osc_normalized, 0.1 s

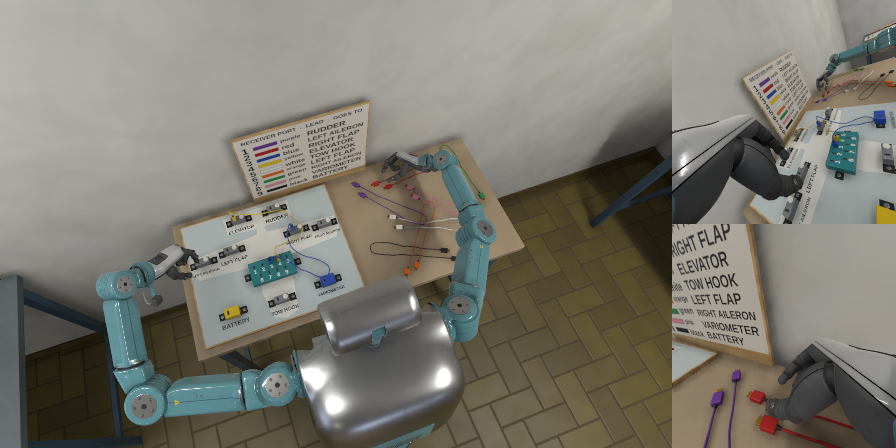R 679 -301 38, -8 71 -70, 99 11 0, 14, tips 15 26 125, 16 67 125, 6 43 74. L 468 392 241, -4 -30 -95, -75 63 -17, 15, tips 15 -26 124, 15 -68 125, 6 -43 74. Base. Camera -48 122 1356, 41 -12 -90, -33 -95 -2

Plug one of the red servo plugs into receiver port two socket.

[-0.007, 0.048, -0.022, 0.031, 0.007, -0.017, 0.69, 0.000, 0.000, 0.000, 0.000, 0.000, 0.000, 0.000, 0.000, 0.000, 0.000, 0.000, 0.000, 0.000, 0.000, 0.000, 0.69, 0.000, 0.000, 0.000, 0.000, 0.000, 0.000, 0.000, 0.000, 0.000, 0.000, 0.000, 0.000]
